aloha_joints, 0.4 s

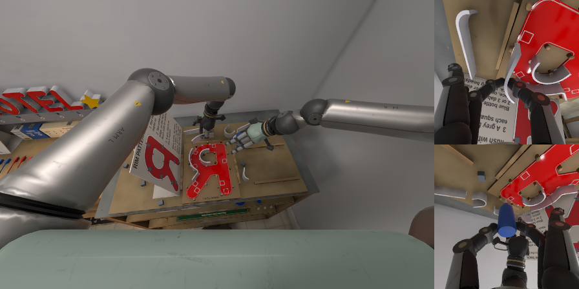R joints 92 55 -110 119 -33 -11 2, 542 -107 199, 37 53 -77, -81 59 2, 28, tips 0 -23 144, 23 84 143, 0 23 146, -23 77 145. L joints 93 -11 -132 48 -76 22 169, 615 77 117, -3 31 -95, -94 -34 -8, 1, tips 0 9 145, 23 -84 143, 0 -9 146, -23 -78 145. Torso joints 893. Base. Head 0 55. Camera 130 -3 728, 57 0 -82, 0 -100 0
[1.617, -0.189, -2.301, 0.838, -1.324, 0.384, 2.950, 0.01, 0.000, 0.009, 0.145, 0.023, -0.084, 0.143, 0.000, -0.009, 0.146, -0.023, -0.078, 0.145, 1.605, 0.967, -1.924, 2.077, -0.567, -0.190, 0.028, 0.22, 0.000, -0.023, 0.144, 0.023, 0.084, 0.143, 0.000, 0.023, 0.146, -0.023, 0.077, 0.145, 0.893, 0.000, 0.000, 0.000, 0.001, 0.961]

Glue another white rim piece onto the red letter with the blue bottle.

[1.602, -0.202, -2.307, 0.820, -1.322, 0.370, 2.966, 0.00, 0.000, 0.003, 0.142, 0.023, -0.090, 0.140, 0.000, 0.000, 0.142, -0.023, -0.078, 0.145, 1.605, 0.967, -1.924, 2.076, -0.566, -0.189, 0.027, 0.11, 0.000, -0.015, 0.142, 0.023, 0.088, 0.139, 0.000, 0.009, 0.142, -0.023, 0.077, 0.145, 0.893, 0.000, 0.000, 0.000, 0.001, 0.960]
